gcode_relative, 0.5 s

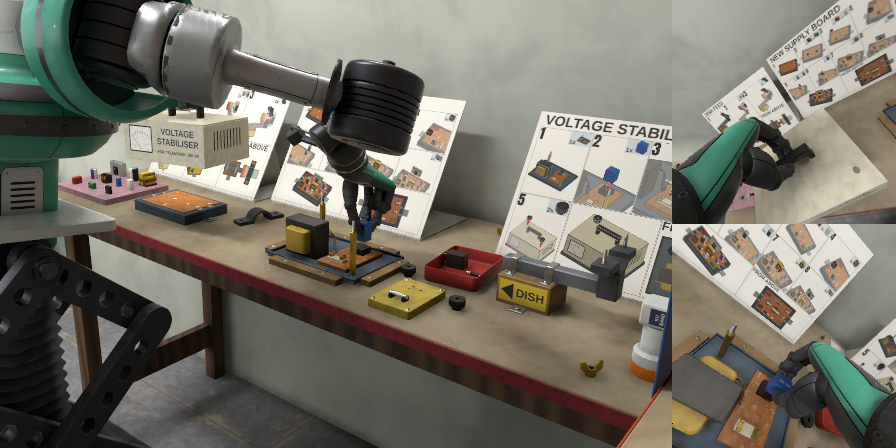R 541 -193 788, 1 0 -100, 100 0 1, 15, tips 16 32 124, 23 62 125, 6 62 125, -10 43 56, -22 41 51. L 449 179 985, 0 0 -100, -98 -19 0, 8, tips 15 -36 124, 24 -59 125, 8 -59 126, -9 -34 65, -21 -40 53. Base. Camera -419 -915 1192, 73 60 -32, 64 -77 1

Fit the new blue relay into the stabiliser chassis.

T1 G91 G1 X-1.2 Y0.5 Z-12.0 A0.0 B0.0 C0.0 S0.5
T1 M100 (thumb) 2.1 0.2 0.9
T2 G91 G1 X0.0 Y0.0 Z0.0 A0.0 B0.0 C0.0 S0.0
